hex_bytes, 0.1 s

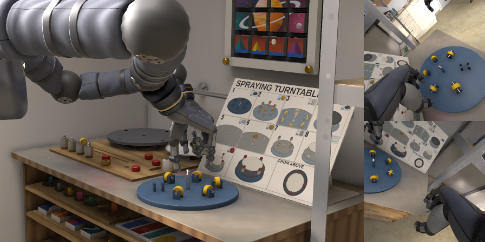R 26 310 1172, 0 100 0, 90 0 44, 36, tips 15 12 124, 15 81 125, 6 44 74, -10 40 66, -21 39 60. L 33 368 1530, 0 100 1, -62 0 78, 24, tips 15 -20 124, 15 -74 125, 6 -44 74, -10 -40 66, -21 -40 59. Base. Camera 461, 0 18 98, 100 -1 0

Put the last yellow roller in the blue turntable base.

8008008008008008009FC8008008008008008008008008008008008008008008007EF89980081580D71ABFF800800800800800800800800800800800800800800800800800800
